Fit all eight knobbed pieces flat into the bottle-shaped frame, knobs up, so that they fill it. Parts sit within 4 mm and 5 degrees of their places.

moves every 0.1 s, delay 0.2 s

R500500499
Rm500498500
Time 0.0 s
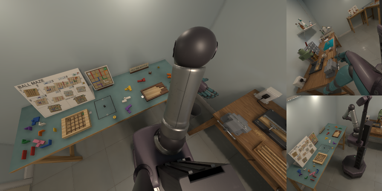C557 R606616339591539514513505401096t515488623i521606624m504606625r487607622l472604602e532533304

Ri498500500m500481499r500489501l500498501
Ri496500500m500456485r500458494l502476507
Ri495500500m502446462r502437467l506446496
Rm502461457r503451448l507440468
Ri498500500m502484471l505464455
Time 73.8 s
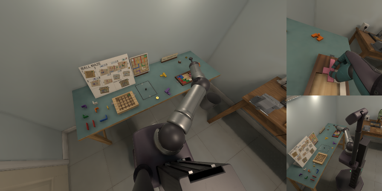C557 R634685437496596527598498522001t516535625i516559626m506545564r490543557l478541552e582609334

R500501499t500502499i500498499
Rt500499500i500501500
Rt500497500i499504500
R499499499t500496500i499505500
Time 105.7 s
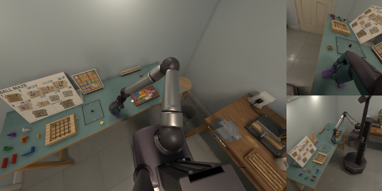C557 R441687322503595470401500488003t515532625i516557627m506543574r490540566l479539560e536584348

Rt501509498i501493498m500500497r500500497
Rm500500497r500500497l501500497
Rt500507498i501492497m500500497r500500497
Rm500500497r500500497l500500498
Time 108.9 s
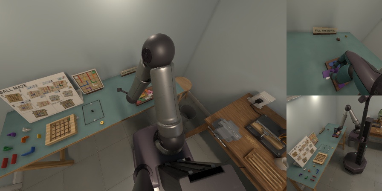C557 R475671357472595513539499592003t515533624i516556626m506545564r490542557l478541552e511540312

R523500510500535500500
R524500511500534500500
R525500510500534500500
R526499510500535500500
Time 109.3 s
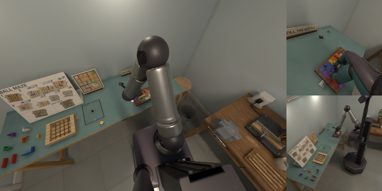C557 R483670362480595523573499568003t515533624i516556626m506545564r490542557l478541552e507542313

R527500511500535500500
R528500512499535500500
R530502514499534500500
R532505514500534500500
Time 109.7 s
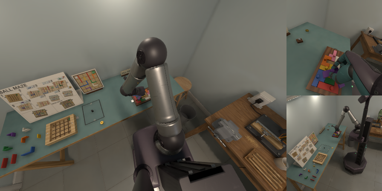C557 R492671366491595529595499532003t515533624i516556626m506545564r490542557l478541552e507545316

R532512515500532500500
R530519513500528500500
R521525509500518500500
R511525504500509500500
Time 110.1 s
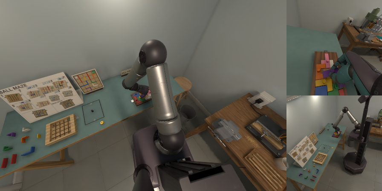C557 R503673371503595530600499492003t515533624i516556626m506545564r490542557l478541552e509550323

R503518500
hold
hold
hold
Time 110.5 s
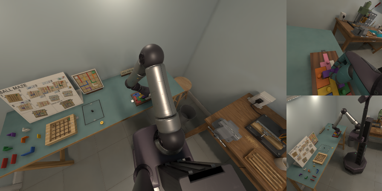C557 R507681373507595529598499480003t515533624i516556626m506545564r490542557l478541552e508557329

hold
hold
R501499500
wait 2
R502501500499501500500
R502502501498501500500
R501504501498501500500
R501504500
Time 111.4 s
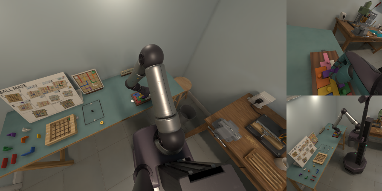C557 R507681373507595529598499480003t515533624i516556626m506545564r490542557l478541552e508558330

R501505499
R501505499
R501504499
hold
